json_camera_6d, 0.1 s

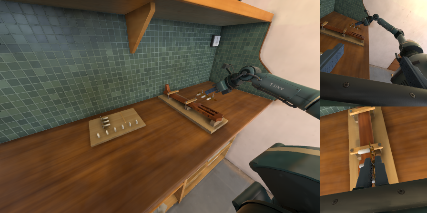R 284 -87 629, -43 24 87, 81 -31 49, 7. L -287 -25 130, 88 -13 46, 47 30 -83, 110. Base. Head -26 32. Camera 428, 0 -85 -53
{"right": {"position": [0.284, -0.087, 0.629], "rotation": [-0.388, -0.920, 0.060, 0.814, -0.311, 0.490], "gripper": 0.007}, "left": {"position": [-0.287, -0.025, 0.130], "rotation": [0.028, -0.946, -0.322, 0.474, 0.296, -0.829], "gripper": 0.110}, "base": [0.000, 0.000, 0.000], "head": [-0.453, 0.558]}

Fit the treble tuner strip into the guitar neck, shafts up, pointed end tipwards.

{"right": {"position": [0.332, -0.076, 0.640], "rotation": [-0.399, -0.915, 0.059, 0.809, -0.321, 0.493], "gripper": 0.000}, "left": {"position": [-0.286, -0.025, 0.130], "rotation": [0.028, -0.946, -0.322, 0.474, 0.296, -0.829], "gripper": 0.110}, "base": [0.000, 0.000, 0.000], "head": [-0.453, 0.557]}
